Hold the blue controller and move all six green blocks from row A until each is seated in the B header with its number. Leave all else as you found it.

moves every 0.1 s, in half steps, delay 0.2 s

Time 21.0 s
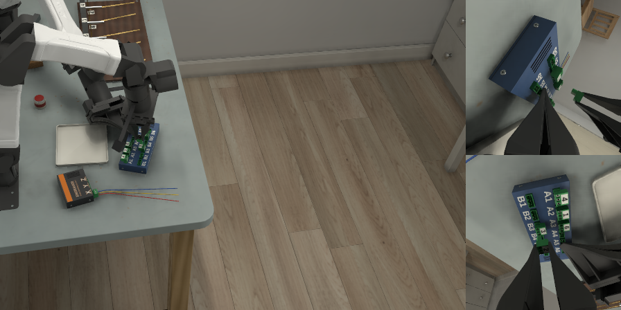C548 R470799516507596527401505509014 L464809529547547425533412465000

R500524498 L461612535525500531500
R498520500 L472582521517500521500
L473576518516500519500
L478576523
hold
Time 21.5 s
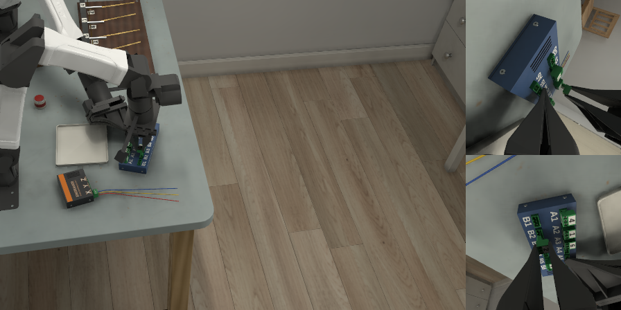C548 R470804512505596526400502508014 L464808528547546424532411466000

hold
R500506498
R500508498
R498512498
R498514498
R498514500
R496518501498500502500
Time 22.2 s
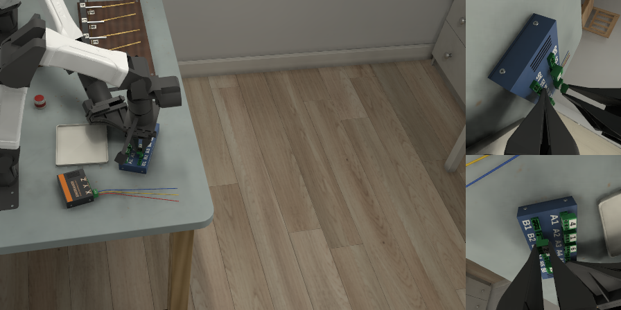C548 R470805512504596526400502508014 L464808528547546424532411466000

R487536495498500509500
R473554488496500517500
R463564488493500522500
R454572486491500526500
R447582483491500533500
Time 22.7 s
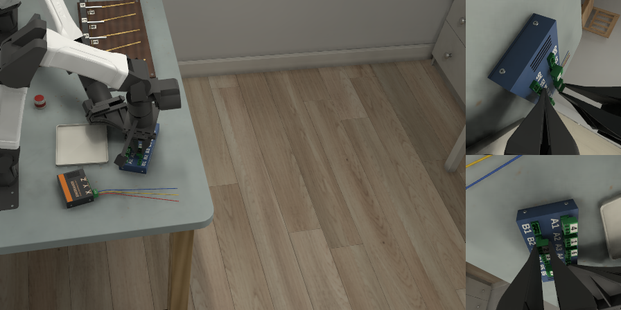C548 R470807512504596526400502508014 L464808528547546424532411466000

R441586484489498535500
R456562487491500524500
R476536491495502515500
R487516495497502507500
R496502499500500502500
R499498496500500500500
R498500500500500500500
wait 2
R498500498500500500511
R498500498
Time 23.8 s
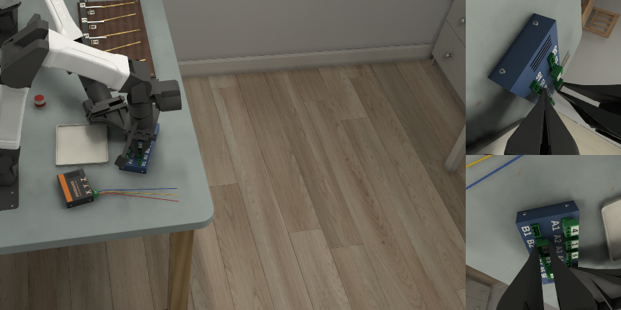C548 R470807512504596526400502508014 L464808528547546424532411466000

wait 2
R498492502 L481554516514500515500
R499482504 L490516508506500509500
R492474510 L494498499503500505500
R478472521500500498500 L491496488
R466480532499500496500 L498496480
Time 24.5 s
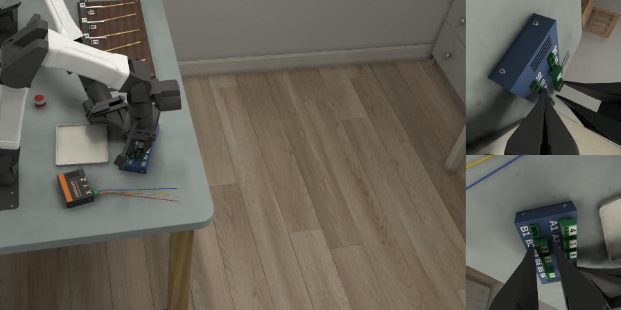C548 R469807512503596526400501508025 L464807529547545424532411467000

R460498533 L498496474
R467514526 L499506478
R482524512 L499520488
R495522505 L494542501505498505500
R500516500 L485564514511498512500
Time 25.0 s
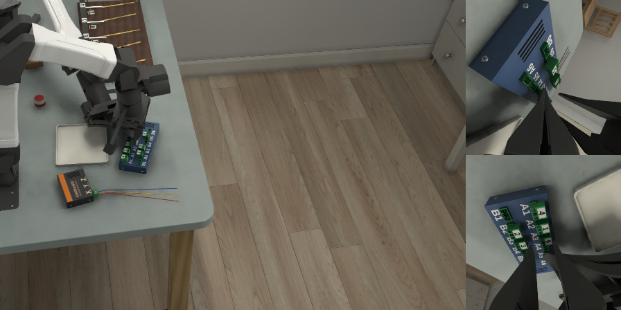C548 R462804519505596526400502508025 L464806524546547425533412465000

R500510500 L480576519514500517500
R498508500498500500500 L480576521
L477576517516500517500
hold
hold
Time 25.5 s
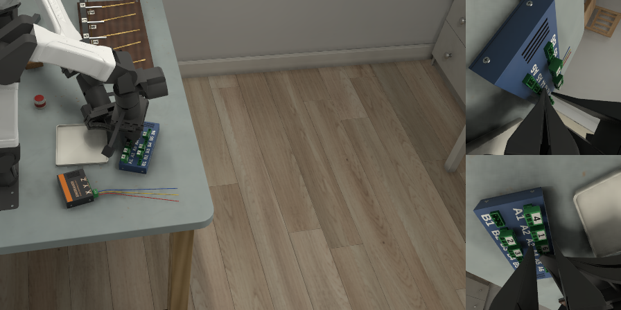C548 R462807520505596526400503508025 L464808524546547425533412466000

hold
R501504496 L463616537525498529500
R503504493498500500475 L451648550533498538500
L450652554535498539500
L448652550
hold
R502500498 L445658555538498541500
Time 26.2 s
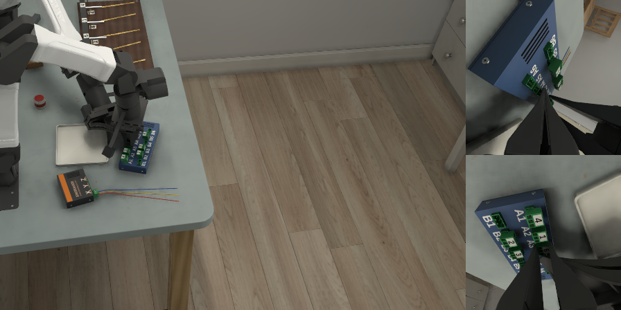C548 R462808519505597526400503508014 L464808524546547425533412465000

R506492499502500498500 L429688571546496549500
R513484501503500493500 L414724593554496560500
R517476504504500491500 L393756611562496570500
R522466507503500487500 L371786629573496580500
R526458509504500483500 L351816653583494588500
R533450509506502480500 L328844677591492599500
R537440510509502477500 L307868702602490609500
R542430513511502473500 L291884722610490617500
R547424516510500471500 L285886725610490619500
R549420518512500469500 L286882719608490618500
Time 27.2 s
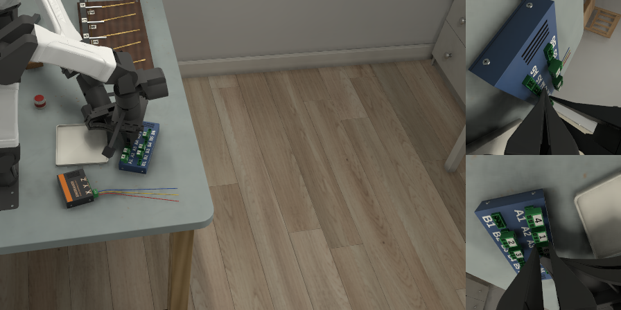C548 R462807519506596526400504509014 L462810524545549425534413464000

R552432532511500473500 L309860704600490609500
R532472536503500493500 L333836680591492599500
R519506549495500513500 L351808653581494589500
R515520558493500522500 L375778632572494578500
R512524555492500520500 L392748607562496568500
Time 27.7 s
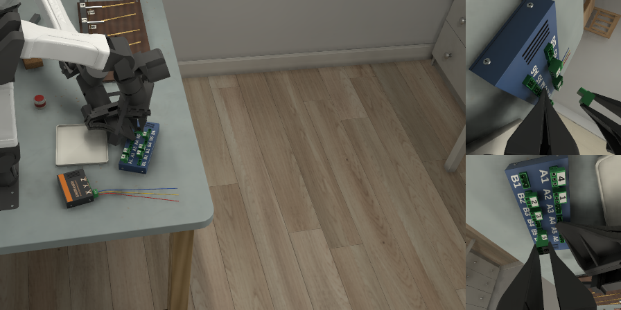C548 R469796524517594531402515509014 L463810524545549425534413464000

R509524539495500513500 L414720593554496560500
R503526522498500509500 L432684574544498550500
R502526510 L444648551535500539500
R500524502 L459612536527500529500
R500518500498500500500 L475582528519498520500
